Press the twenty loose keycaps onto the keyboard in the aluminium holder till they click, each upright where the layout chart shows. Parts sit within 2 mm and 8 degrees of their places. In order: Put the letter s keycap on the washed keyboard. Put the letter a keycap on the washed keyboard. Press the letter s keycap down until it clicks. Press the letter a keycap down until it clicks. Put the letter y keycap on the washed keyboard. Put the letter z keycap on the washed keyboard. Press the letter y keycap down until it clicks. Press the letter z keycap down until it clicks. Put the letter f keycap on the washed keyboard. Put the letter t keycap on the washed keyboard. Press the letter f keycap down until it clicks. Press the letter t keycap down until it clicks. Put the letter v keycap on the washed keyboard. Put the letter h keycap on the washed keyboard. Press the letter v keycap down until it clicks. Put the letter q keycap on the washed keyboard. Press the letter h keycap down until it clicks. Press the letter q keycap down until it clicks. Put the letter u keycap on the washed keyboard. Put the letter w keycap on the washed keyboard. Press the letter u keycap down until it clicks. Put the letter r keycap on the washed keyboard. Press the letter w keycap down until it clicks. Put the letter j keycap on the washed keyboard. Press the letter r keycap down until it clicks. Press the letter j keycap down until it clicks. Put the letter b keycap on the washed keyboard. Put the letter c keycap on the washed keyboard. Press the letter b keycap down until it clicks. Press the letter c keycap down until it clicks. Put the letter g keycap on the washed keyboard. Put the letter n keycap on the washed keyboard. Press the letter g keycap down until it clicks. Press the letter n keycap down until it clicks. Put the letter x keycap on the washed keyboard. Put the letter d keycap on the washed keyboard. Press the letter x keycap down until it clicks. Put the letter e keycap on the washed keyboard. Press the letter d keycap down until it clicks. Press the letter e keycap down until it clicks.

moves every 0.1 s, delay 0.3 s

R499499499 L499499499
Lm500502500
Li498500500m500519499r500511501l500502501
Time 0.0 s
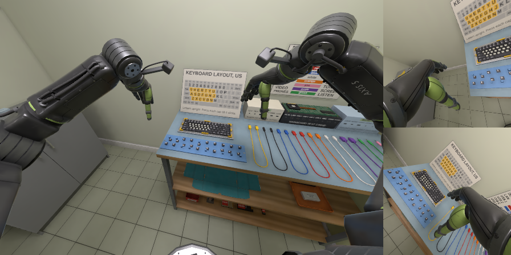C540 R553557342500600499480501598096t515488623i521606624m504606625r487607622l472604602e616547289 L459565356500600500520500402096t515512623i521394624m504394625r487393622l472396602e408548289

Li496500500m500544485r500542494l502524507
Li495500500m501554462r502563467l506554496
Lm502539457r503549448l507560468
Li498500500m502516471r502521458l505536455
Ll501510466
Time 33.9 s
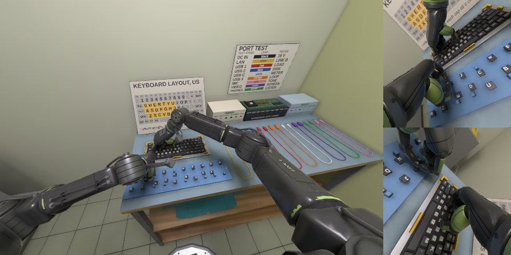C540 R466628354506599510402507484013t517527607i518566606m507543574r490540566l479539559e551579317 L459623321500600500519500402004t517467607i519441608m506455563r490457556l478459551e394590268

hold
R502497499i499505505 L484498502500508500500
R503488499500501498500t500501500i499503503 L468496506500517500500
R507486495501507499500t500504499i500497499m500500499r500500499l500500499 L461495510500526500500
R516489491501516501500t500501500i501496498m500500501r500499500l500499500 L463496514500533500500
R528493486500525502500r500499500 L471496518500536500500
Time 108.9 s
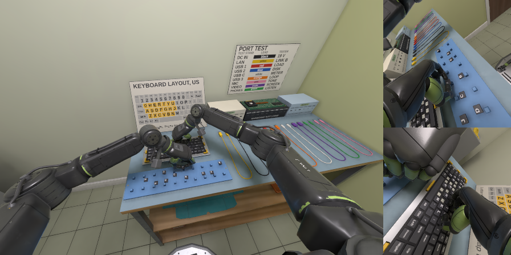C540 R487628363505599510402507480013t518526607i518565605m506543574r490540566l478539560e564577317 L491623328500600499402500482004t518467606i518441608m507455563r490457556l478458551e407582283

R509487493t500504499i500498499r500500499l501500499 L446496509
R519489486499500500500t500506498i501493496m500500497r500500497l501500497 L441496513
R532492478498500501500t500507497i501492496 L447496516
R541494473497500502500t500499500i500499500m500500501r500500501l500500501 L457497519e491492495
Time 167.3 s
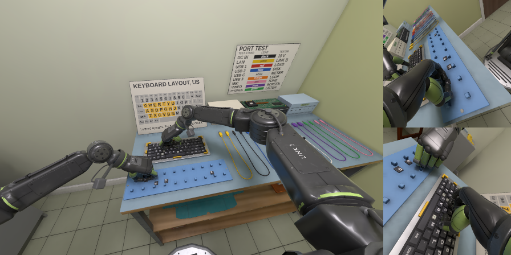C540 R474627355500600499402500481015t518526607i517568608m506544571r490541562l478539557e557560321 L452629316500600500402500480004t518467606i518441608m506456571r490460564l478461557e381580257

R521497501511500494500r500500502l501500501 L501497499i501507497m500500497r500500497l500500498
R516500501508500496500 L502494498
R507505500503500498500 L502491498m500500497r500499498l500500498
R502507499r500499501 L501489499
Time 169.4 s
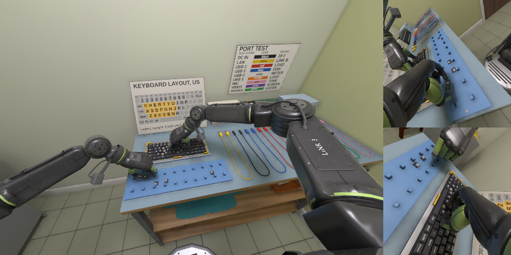C540 R489623350506599509402507483008t518531605i518564607m506544572r490540564l479539558e573551318 L454623318500600500402500480004t518467607i519441608m506455563r490458556l478458551e382578259

R542502467496500501500e542502476 L537499545
R537504470497501501500e536502476 L534501540
R531505475498501501500 L528503534
R523504481498500501500 L520504525501500500500
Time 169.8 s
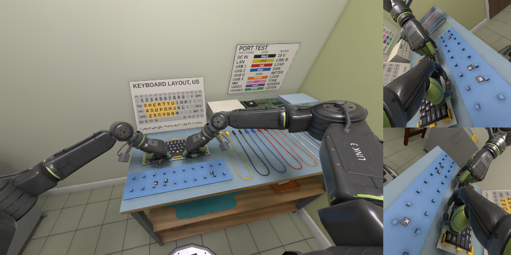C540 R506622336502600505401503483011t518529606i518566608m506544574r490540566l478539559e593549310 L467621335500600500402500480004t518467607i519441608m506455563r490458556l478458551e396579276

R515504487 L513503517
R507503492499500500500 L507503509
R502502496 L502501504
R500500498 L500500501
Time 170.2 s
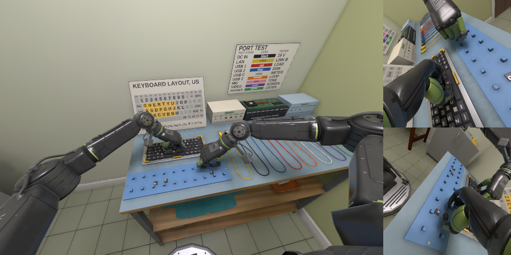C540 R520624325500600501401500484011t518528606i518566608m506544574r490540566l478539559e606550300 L480623350500600499402500481004t518467607i519441608m506455563r490458556l478458551e413578288

hold
hold
hold
hold
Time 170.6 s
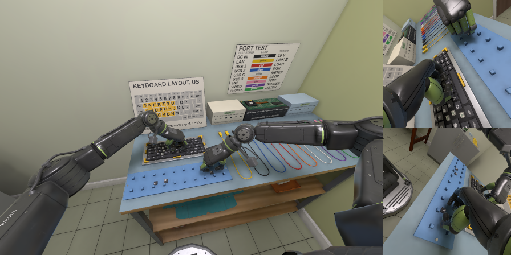C540 R522626323500600500401500484011t518528606i518566608m506544574r490540566l478539559e609551298 L482624353500600500402500481004t518467607i519441608m506455563r490458556l478458551e417578289

hold
R498499499 L498499498
L497499498
R498499499
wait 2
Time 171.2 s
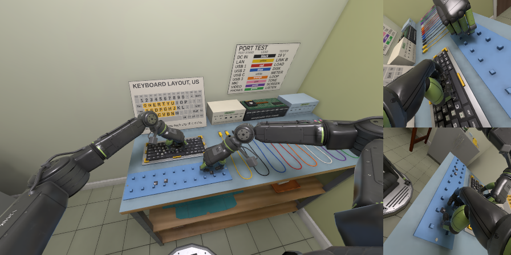C540 R522626323500600500401500484011t518528606i518566608m506544574r490540566l478539559e608551298 L482624353500600500402500480004t518467607i519441608m506455563r490458556l478458551e416578289

hold
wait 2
R500504499500501500500 L500501499
R500509499500502500500 L501503499500499500500
R500509499 L501504499
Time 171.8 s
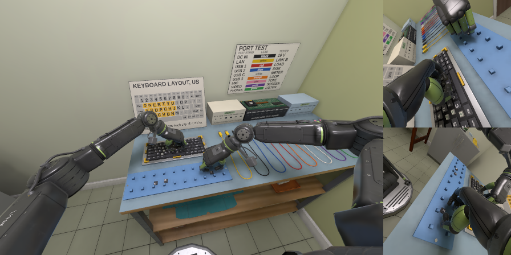C540 R522626323500600500401500484011t518528606i518566608m506544574r490540566l478539559e608551298 L481624353500600500402500480004t518467607i519441608m506455563r490458556l478458551e416578289

R500506499t500505500i500495500 L500502499t500495497i500505498
R500503499 L499501499t500498499i500502499
R499501499i500495500 L499501499t500501500i500499500
R499500499i501495500 Lt500504501i500497500
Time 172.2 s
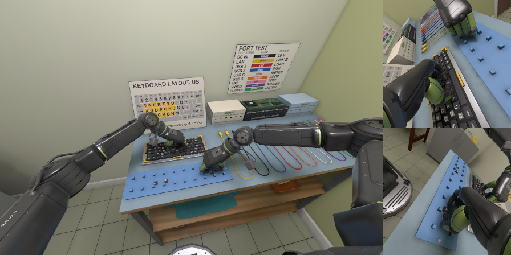C540 R522629323500600500401500486011t518529606i518566608m506544574r490540566l478539559e608552298 L482626353500600500402500480004t518467607i518441608m506455563r490458556l478458551e416579289

Rt500501500i501495500 Lt500506501i500494500
Rt500498499i500499499 L499497499t500506501i499490500m500501505r500500503l500502504
Rt500501498i500498498m500500499r500500499l501500499 L499495499t499505500m500500506r500501504l500501503
Rt500502498i500498498m500500497r500500497l501500497 L499495499t499502499i499497500m500500506r500502507l501502506
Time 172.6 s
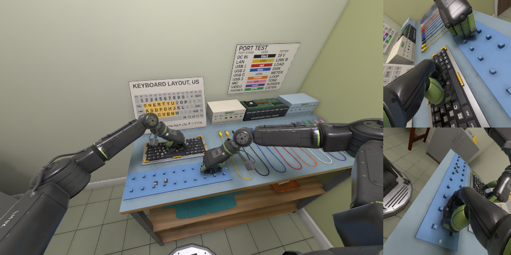C540 R522630323500600500401500486004t518533607i518560609m506544574r490540566l478539559e608553299 L482626354500600500402500480007t518470607i518440608m506455563r490458556l478458551e417579289

Rt501504499i501496499 Lt500500499m500500505l501501504
Rt501504498i501495498m500500497r500500497l500500497 Lt500499499m500501505r500499503l500500503
Rt500505498i501494497m500500497r500500497 Lr500500502l500500502
Rt500506498i501493497m500500497r500500497l501501498 L498498499501500501500
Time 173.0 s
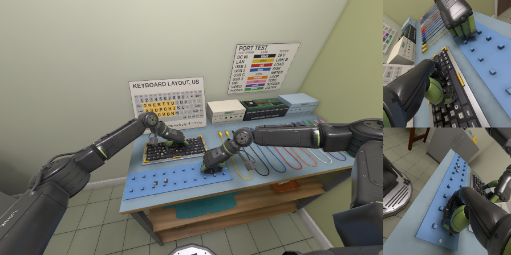C540 R522630323500600500401500486004t518533606i518559608m507544572r490540564l479539557e608553299 L482625353500600500402500480016t517475607i517431608m506455570r490459562l478461556e417579289

R499498499t500506497m500500497r500500497l501501498 L488497497504500505500e490493498
R499497500 L480498496507501509500r500501501l501500501e484490496
R499494500m500500497r500501497l500500498 L485501496505501507500e489493497
R499491500 L494505497r500500501e497499499
